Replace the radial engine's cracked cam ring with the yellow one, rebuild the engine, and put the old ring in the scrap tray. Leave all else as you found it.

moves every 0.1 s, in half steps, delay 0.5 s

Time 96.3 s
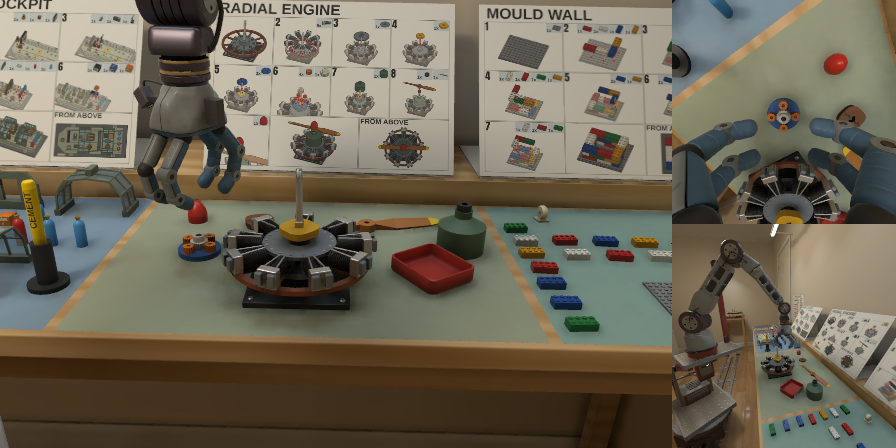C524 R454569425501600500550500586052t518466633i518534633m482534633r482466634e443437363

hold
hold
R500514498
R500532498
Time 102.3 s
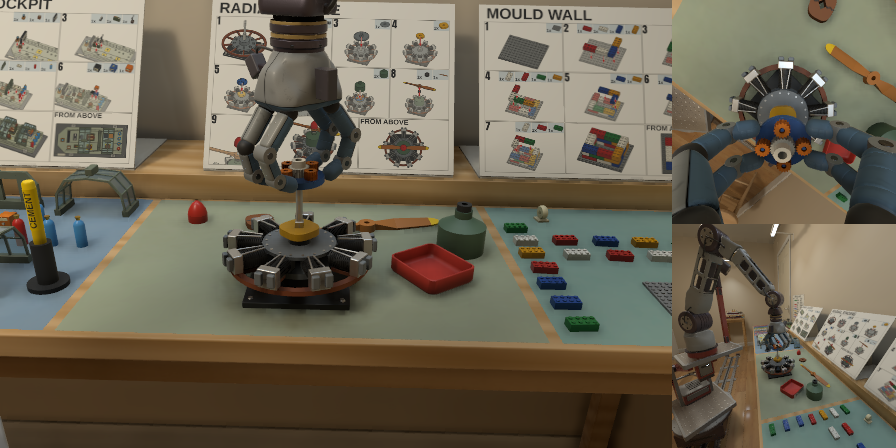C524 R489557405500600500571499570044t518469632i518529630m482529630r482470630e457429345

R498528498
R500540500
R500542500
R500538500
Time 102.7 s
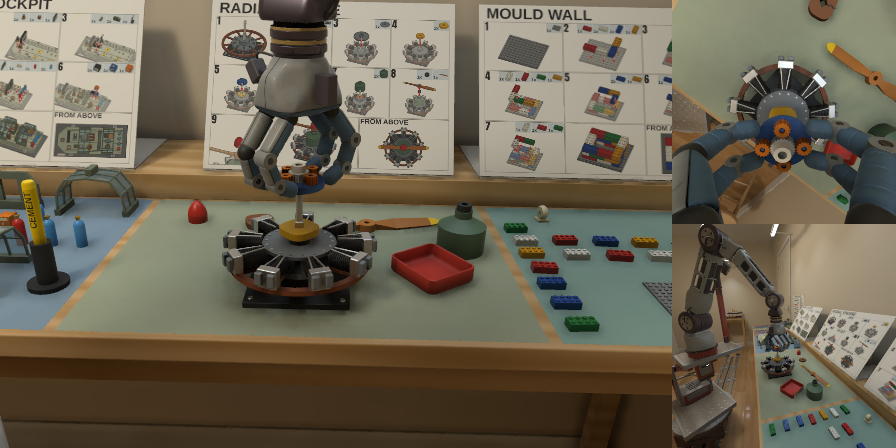C524 R489558405500600500571499570044t518469632i518529630m482529630r482470630e458429346

R500526500
R500520500
R500516500
R500510500
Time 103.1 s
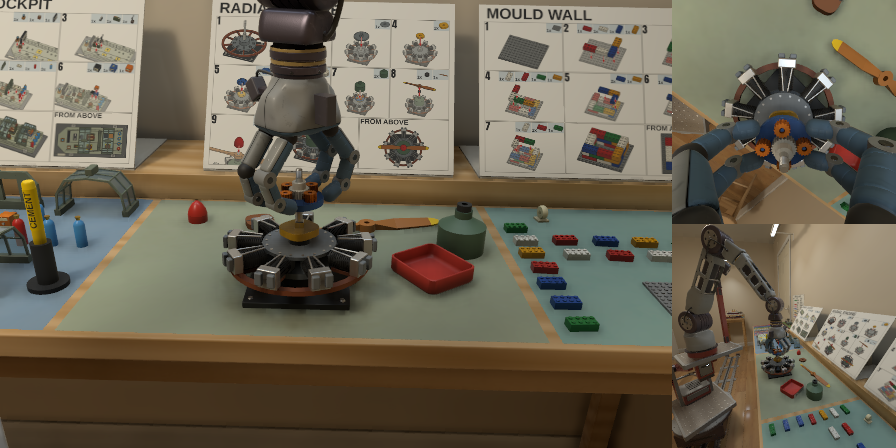C524 R489565405500600500571500570044t518469632i518529630m482529630r482470630e459431349

hold
hold
Rt500504499i500492498m500493498r500509498
R500500500t500501499i500497499m500497499r500503499
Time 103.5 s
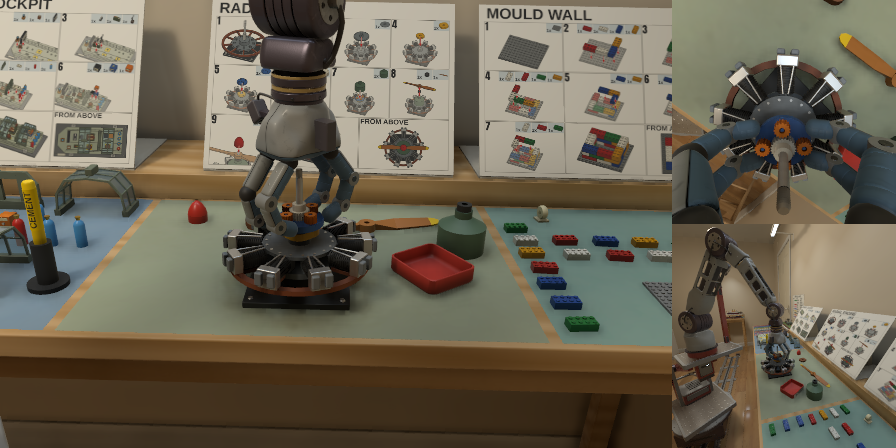C524 R489570405500600500571500570044t518469632i518529630m482529630r482470630e461434353

Rt500499500i500501500m500501500r500499500
hold
Rt500499500i500501500m500501500r500499500
Rt500499500i500501500m500501500r500499500
Rt500497502i500503502m500503501r500497503
Rt500496503i500504504m500504503r500496505
Rr500497504
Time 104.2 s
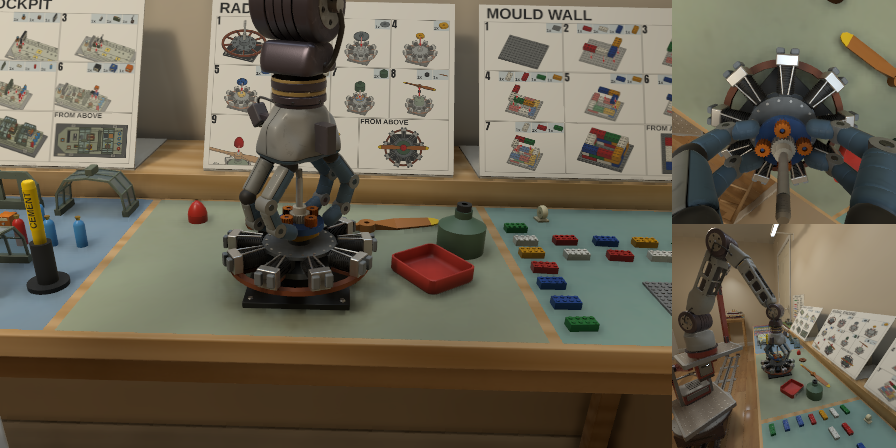C524 R489571405500600500571499570046t518468632i518530630m482530630r482469630e461435353

Rt500499501r500500501
Rt500501500
R500498500m500500501
hold
R500498500
R500498500
R500494500
R500490500
R500478500
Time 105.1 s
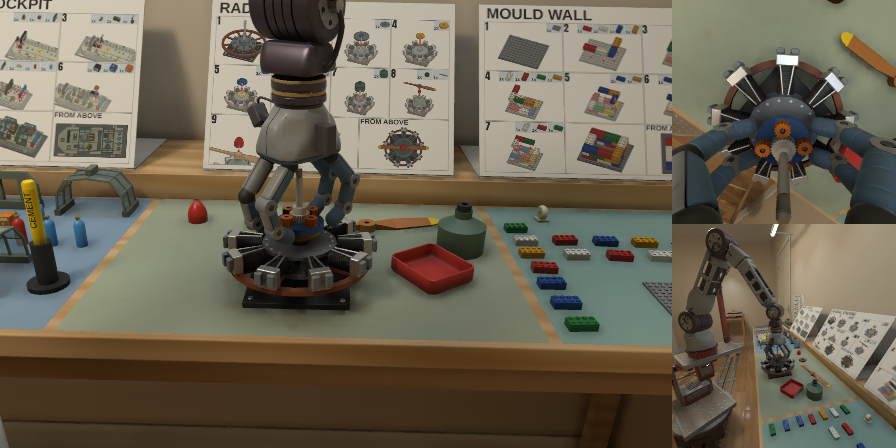C524 R489571405500600500571499570054t518465635i518535634m482534634r482466634e461434353

R500460500
R500434500
R500418500
R500428500
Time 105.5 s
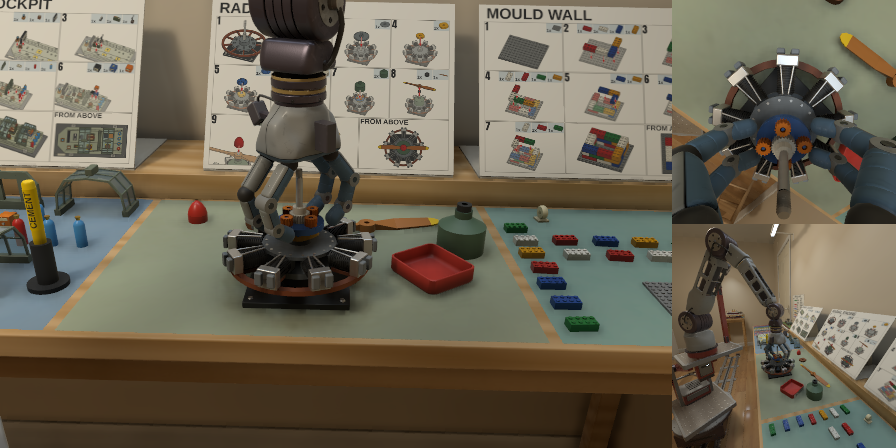C524 R489570405500600500571499570054t518465634i518535634m482534634r482466634e461434353

R500452500
R500476500
hold
hold
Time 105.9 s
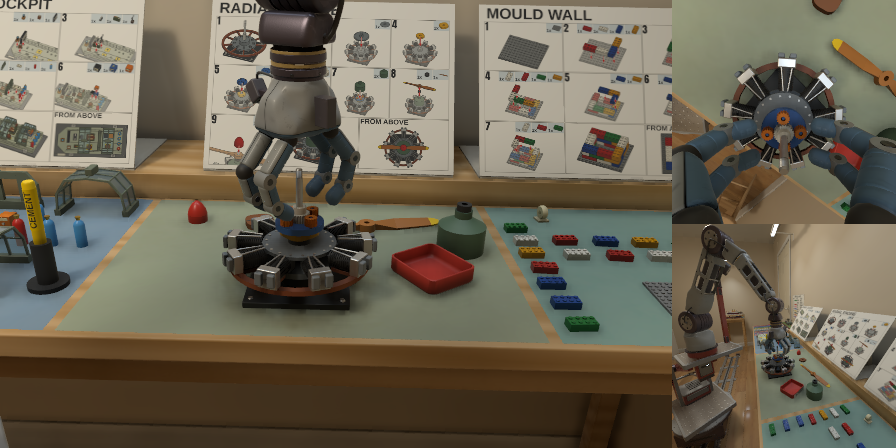C524 R489561405500600500571499570054t518465634i518535634m482534634r482466634e458430348

hold
Rt500498501i500501501m500502501r500498501
Rt500490508i500510508m500510508r500489508
Rt500477512i500524513m500525513r500475513
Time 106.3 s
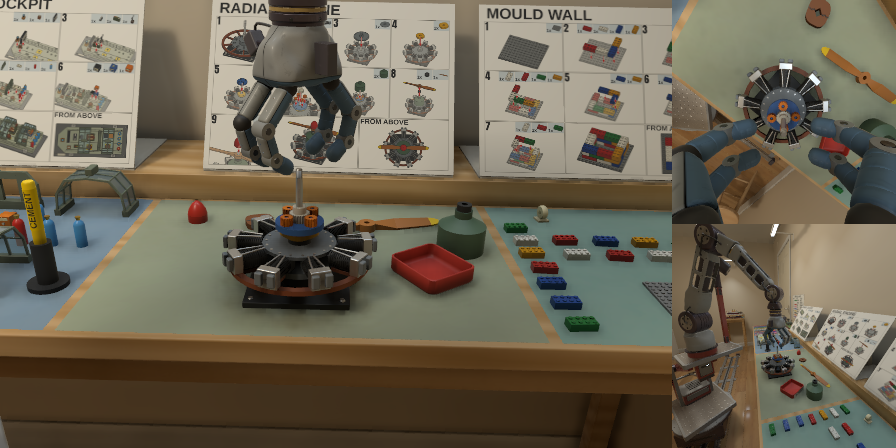C524 R489550405500600500571499570054t518465634i518535634m482534634r482466634e455426342

Rt500467510i500533510m500533510r500467510
Rt500474504i500527504m500528504r500473504
Rt500484500i500515500r500485500
hold
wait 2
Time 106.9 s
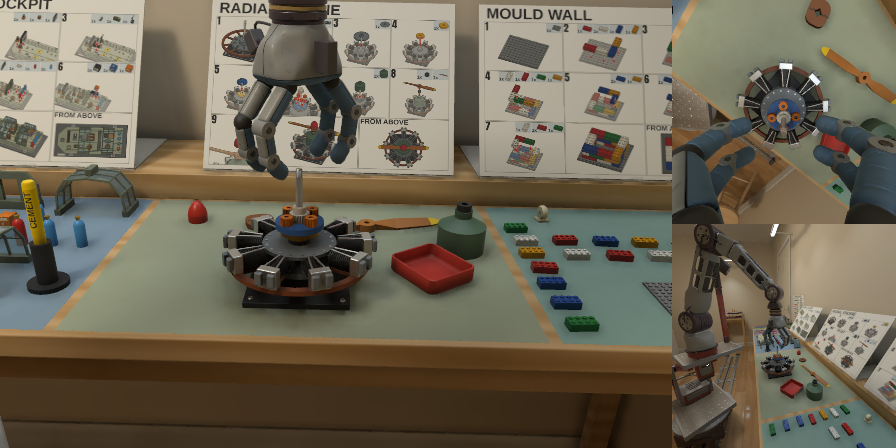C524 R489550405500600500571499570076t518454643i518547643m482546642r482453642e455427342

R515494507500490500500t500509500i500496500m500496500r500504500
R533490518500478500500t500512500i500493500m500492500r500508500
R558490528500462500500t500512500i500490500m500490500r500510500
R579492536500448500500t500508500i500490500m500490500r500510500
R589498544500442500500t500506500i500490500m500490500r500510500
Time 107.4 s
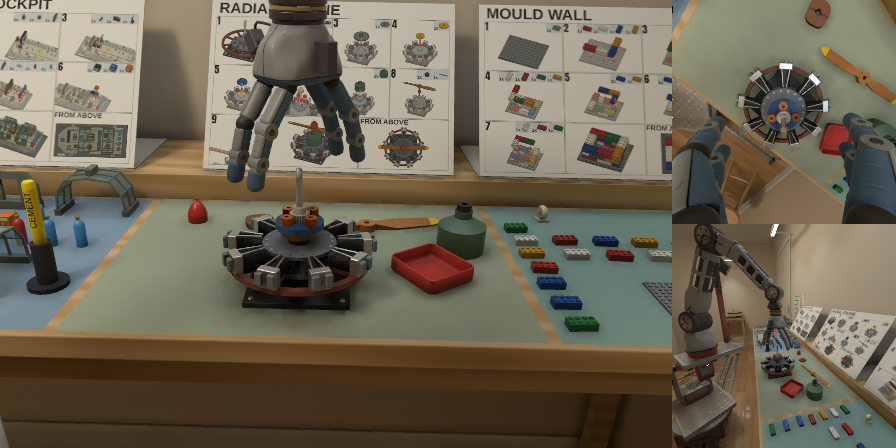C524 R489550405500600500571499570126t518426647i518574647m482574646r482426646e455427342

R592506545500440500500t500504500i500490500m500490500r500511500
R594516545500438498500t500504500i500489500m500489500r500511500
R591526543500438498500t500505500i500489500m500489500r500511500
R589534542500440498500t500506500i500490500m500490500r500505500
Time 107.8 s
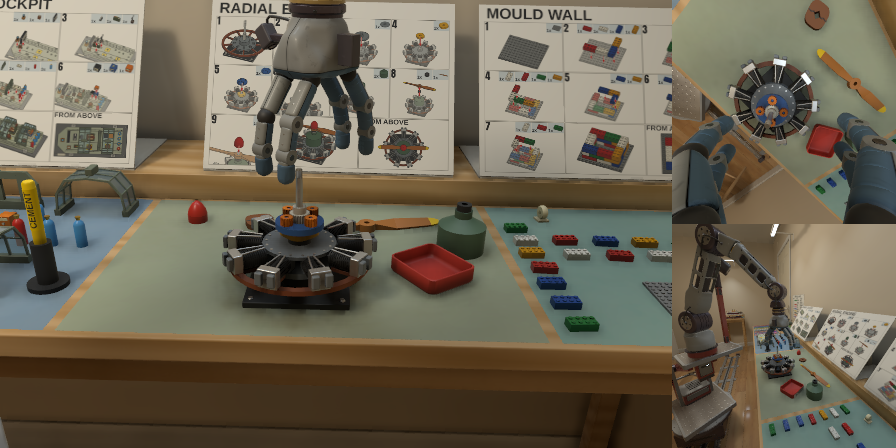C524 R496548409500600500559499581113t518438647i518566647m482566647r482434647e458428344

R587540542502440498500t500507500i500496500m500495500r500505500
R583542540502440498500t500508500i500497500m500497500r500504500
R575542537500444500500t500499500i500495500m500495500r500506500
R556534528500458500500t500502500i500488499m500488499r500512499
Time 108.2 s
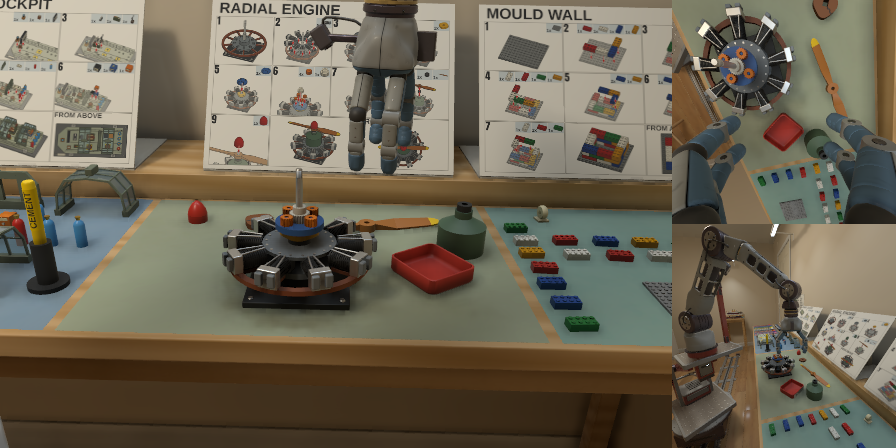C524 R516549418500600500518500598093t518444647i518554647m482554647r482447647e470437353

R538526519502472498500t500499500i500499500m500499500r500501500
R519512509502486498500t500504500i500503500m500503500r500497500
hold
hold
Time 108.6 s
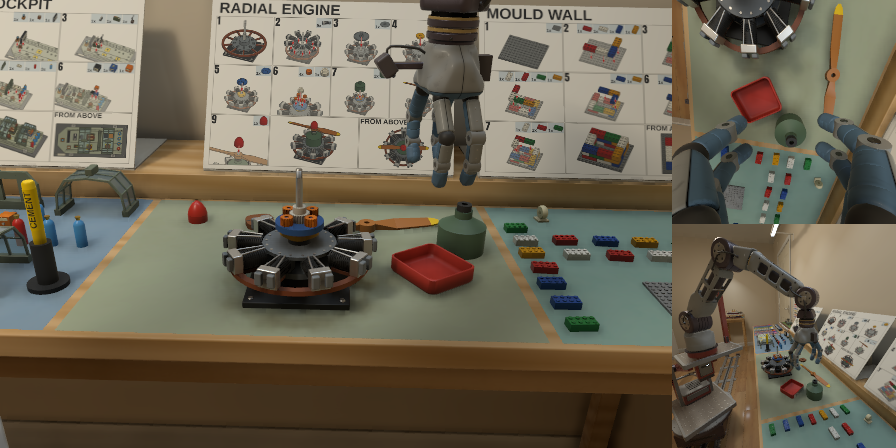C524 R535557427500600500473500596077t518453647i518546647m482545647r482454647e483452362

hold
hold
R500514500
R502530500
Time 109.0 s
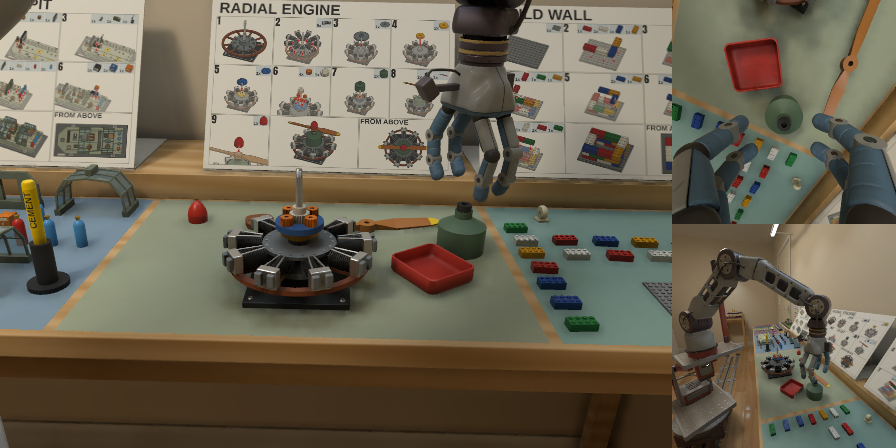C524 R544563432500600500452500588072t518453647i518541647m482541647r482459647e489461366

R502550500
R502558500
R500562500
R500552500
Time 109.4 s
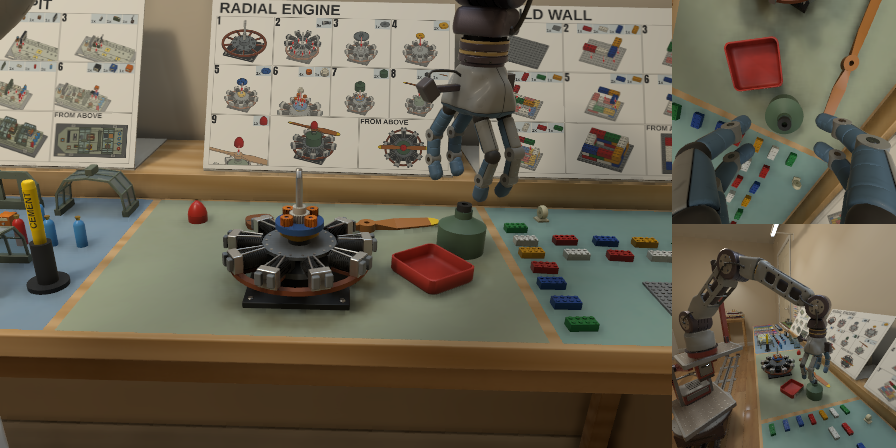C524 R544563432500600500452500588072t518456647i518543647m482543647r482456647e489461366

R500538500
R500524500
R500512500
hold
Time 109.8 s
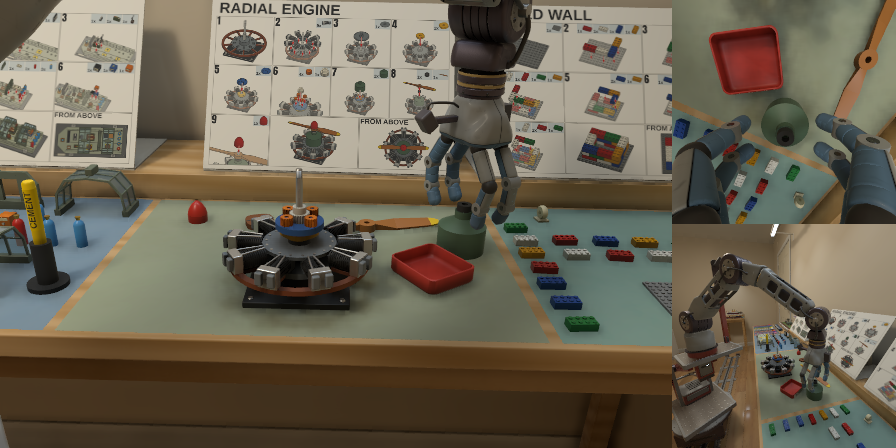C524 R544574432500600500452500588072t518456647i518543647m482543647r482456647e491465368

hold
R500500500
Rt500501500i500498500m500498500r500502500
Rt500505500i500495500m500495500r500505500
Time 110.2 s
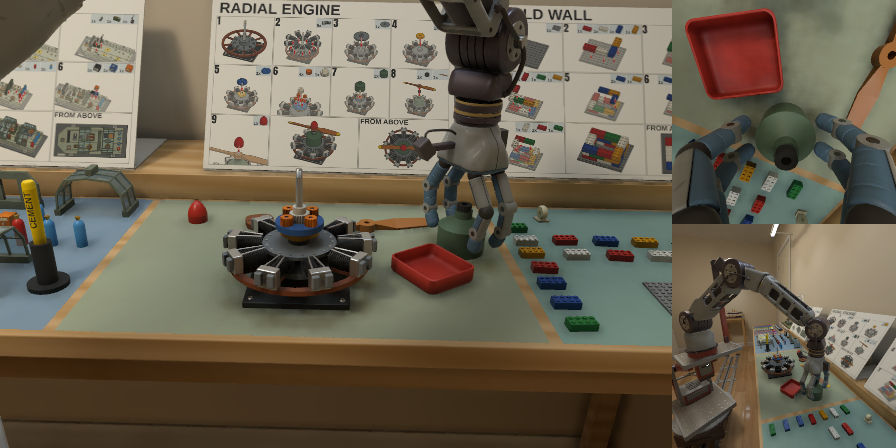C524 R544582432500600500452500588072t518456647i518543647m482543647r482456647e492469370

Rt500508500i500491500m500491500r500509500
Rt500510500i500489500m500489500r500511500
Rt500503500i500499500m500499500r500502500
Rt500505499i500493499m500494499r500507499
Rt500508498i500487498m500488498r500512498
Rt500512497i500481496m500482496r500518496
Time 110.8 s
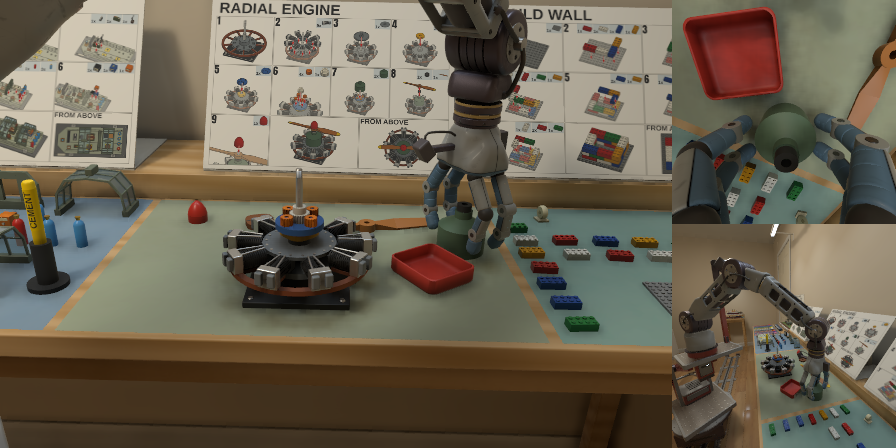C524 R544582432500600500452500588066t518459647i518541647m482541647r482459647e493470370

R500498500
R500490500m500485497
R500478500i500484497r500516497
R500462500
R500450500
R500450500
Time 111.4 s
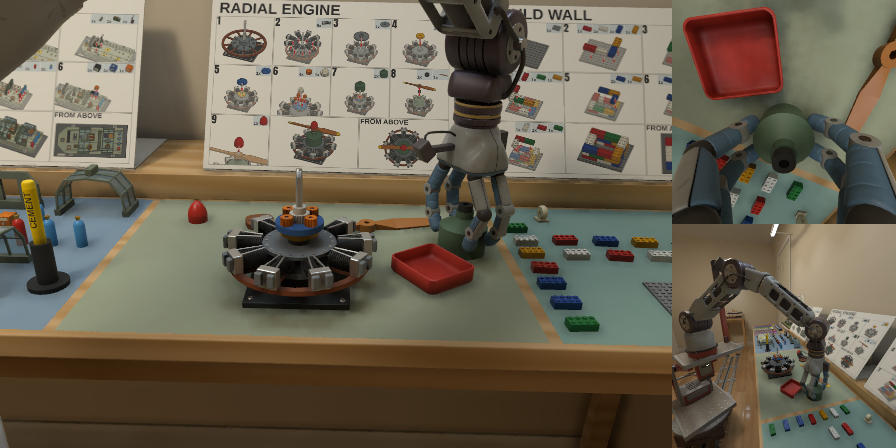C524 R544582432500600500452500588051t518466646i518533647m482533646r482466646e493470370

R500462500
R500480500
hold
hold
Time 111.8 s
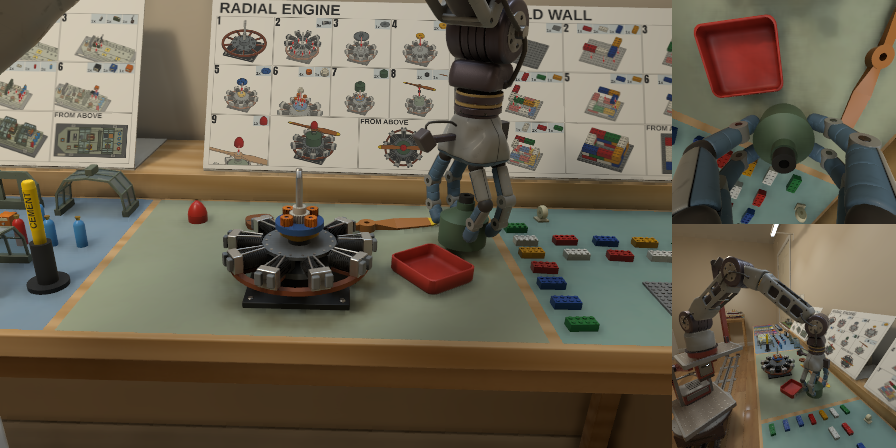C524 R544577432500600500452500588051t519466646i518533646m482533646r482467646e492467369

hold
R494486498500502500500
R485468493500506500500
R465452483500514500500
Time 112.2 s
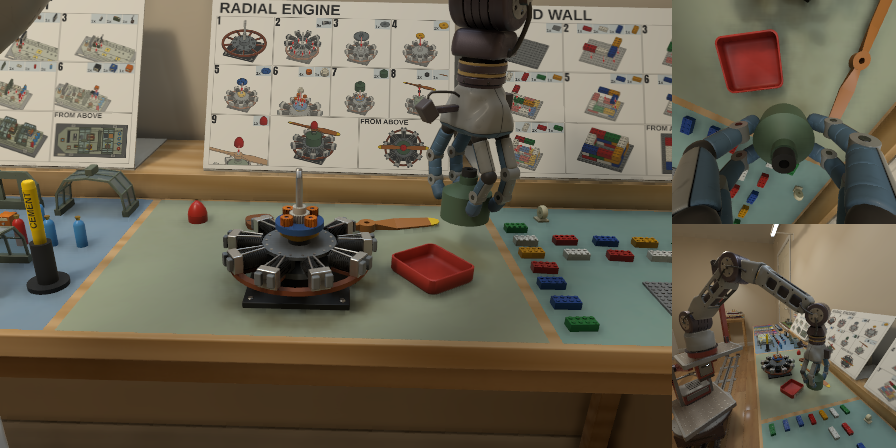C524 R544569432500600500452500588051t519466646i518533647m482533646r482467646e490463367

R446446474500518500500
R429442467500520500500
R423448464498522500500
R419452462498522502500
